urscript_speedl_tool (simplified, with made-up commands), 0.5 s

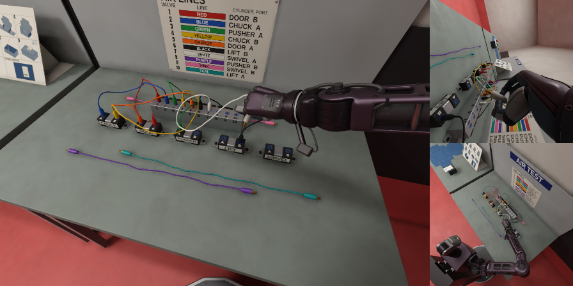R 80 335 377, -18 75 64, -94 -31 9, 3, tips 16 27 90, 16 48 92, 5 37 53, -8 37 46, -18 36 42. Base. Head 0 50. Camera 532, 0 77 64, 100 0 0

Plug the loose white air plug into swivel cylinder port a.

speedl(in_tool([-0.034, -0.119, 0.040, -0.23, -0.34, -0.57]), a=5)
rq_move(255)
set_thumb([-0.001, -0.008, 0.005])
set_index([-0.002, 0.008, 0.008])
set_middle([0.000, 0.000, 0.000])
set_ring([0.000, 0.000, 0.000])
set_little([0.000, 0.000, 0.000])
set_base([0.000, 0.000, 0.000])
set_head([0.00, 0.00])
